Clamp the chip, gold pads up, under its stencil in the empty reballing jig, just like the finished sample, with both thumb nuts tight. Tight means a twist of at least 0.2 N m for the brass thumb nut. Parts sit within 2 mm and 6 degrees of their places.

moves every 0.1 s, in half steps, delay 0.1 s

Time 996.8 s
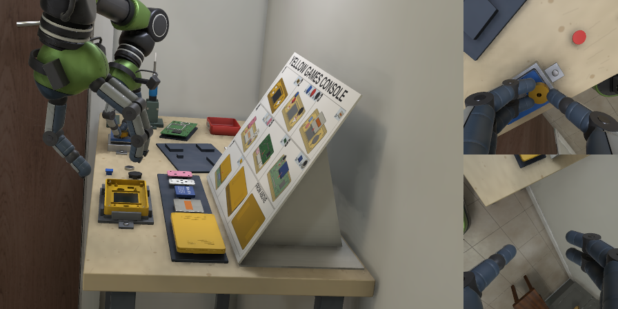C514 R468559473545589501587456479059t500462645i512538647m488538647e372507468 L448595651501600501433501426013t500516644i512485646m488486645e413502602

L496500501501652504500
L496500501500652502500
L496500501501626504500t500489495i500508497m500507497
L498500500500544502500t500497499i500502499m500502499
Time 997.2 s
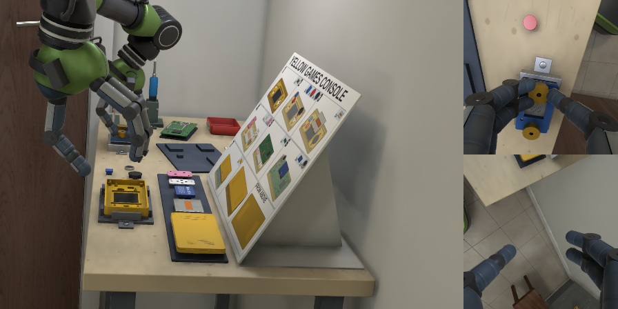C514 R468559473545589501587456479059t500462645i512538647m488538647e372507468 L448595652501600500400501495013t500516644i512485646m488486646e411504595

L498500498500458502500t500501500i500499500m500499500
L497500496500394502500t500503500i500498500m500498500
L498500498500366502500t500503500i500497500m500497500
L498500498498356502500t500503500i500497500m500497500
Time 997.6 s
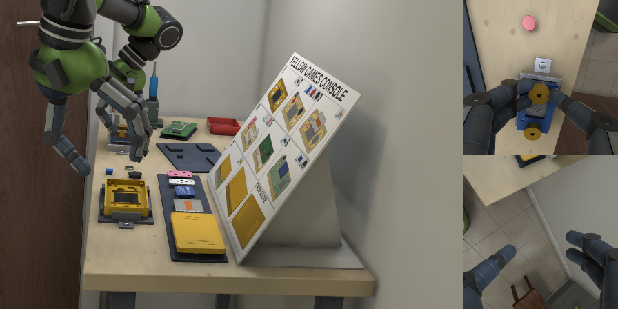C514 R468559473545589501587456479059t500462645i512538647m488538647e372507468 L448595651501600501408501461020t500519645i512483646m488483646e413502599

L498498498498352500500i500497500
L497496496498350500500i500498500
L497496496498350500500t500501500m500498500
L497496496498350500500t500501500i500498500
